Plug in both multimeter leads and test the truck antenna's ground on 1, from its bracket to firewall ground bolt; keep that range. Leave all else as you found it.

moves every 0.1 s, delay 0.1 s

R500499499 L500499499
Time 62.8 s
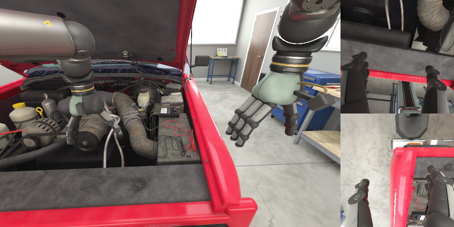C527 R558551324500600500401500487126t500425645i523574647m500574647r477574647e600485260 L438572351500600499599500514126t500576645i523426647m500426647r477426647e415495277 E492528

E491504
E470514
L499500498 E439528
E406543
E379555
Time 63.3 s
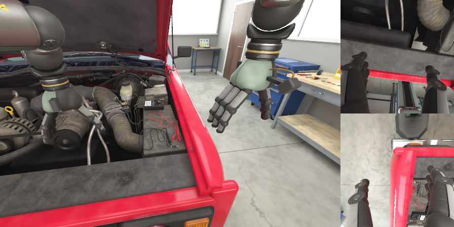C533 R537549335500600500406500466126t500425645i523574647m500574647r477574647e591483282 L413570335500600499594500535126t500576645i523426647m500426647r477426647e407493259 E480533

E360563
E355565
E360563
E378555
E406543
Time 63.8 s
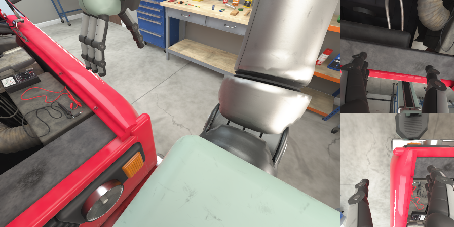C552 R456543335500600500454500411126t500425645i523574647m500574647r477574647e531477333 L365563251501600499545500589126t500576645i523426647m500426647r477426647e412487190 E437553

E441527
hold
hold
hold
hold
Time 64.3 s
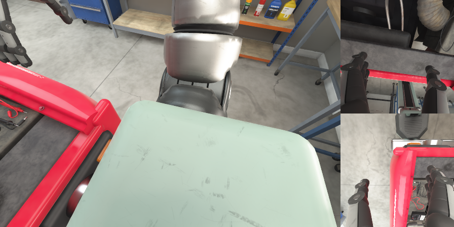C558 R436541325500600500474500404126t500425645i523574647m500574647r477574647e510475338 L364562224501600500525500597126t500576645i523426647m500426647r477426647e423485175 E425558

hold
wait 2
B498495505
B493486516
B488474530
B483463542
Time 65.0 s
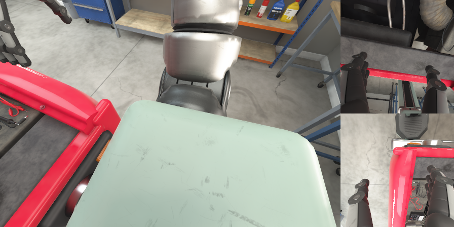C557 R436541325501600500474501404126t500425645i523574647m500574647r477574647e512475340 L365562224501600500525500597126t500576645i523426647m500426647r477426647e424485176 E425558

B480454551
B477448558
B476444562
B476443564
B476443565
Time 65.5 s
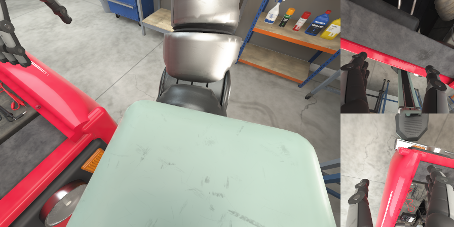C558 R436541325500600500474500404126t500425645i523574647m500574647r477574647e510475338 L364562224501600500525500597126t500576645i523426647m500426647r477426647e422485175 E425558

B478447561
B480453553
B484463541
B488474530
B493486517
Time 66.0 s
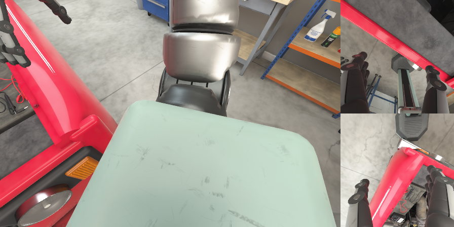C558 R435541324500600500474500404126t500425645i523574647m500574647r477574647e509475336 L364561224500600499525501597126t500576645i523426647m500426647r477426647e420485174 E425558

B497494507
R500499495 B496493507
B492485514
B486475523
R507499505 B481465531
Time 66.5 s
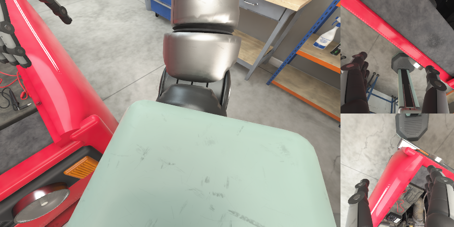C557 R436541325501600500474501404126t500425645i523574647m500574647r477574647e512475340 L365562224501600500525500597126t500576645i523426647m500426647r477426647e424485176 E425558

B477456538
B475450544
B473446548
B471443552
B471442552
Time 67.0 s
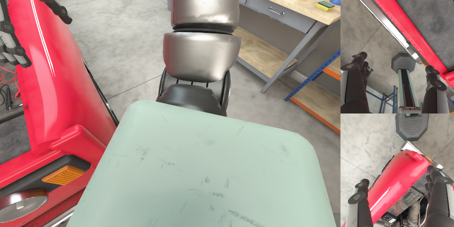C558 R436541325501600500474500404126t500425645i523574647m500574647r477574647e510475336 L364562224501600500525500597126t500576645i523426647m500426647r477426647e419485174 E425558

B471441553
B472443551
B473445549
B475450545
B477456540
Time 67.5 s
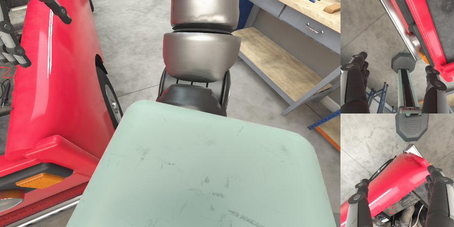C558 R436541324500600500474500404126t500425645i523574647m500574647r477574647e509475338 L364562224501600500525500597126t500576645i523426647m500426647r477426647e422485174 E425558

B481464533
B484470527
B490480518
B494490510
B498494505
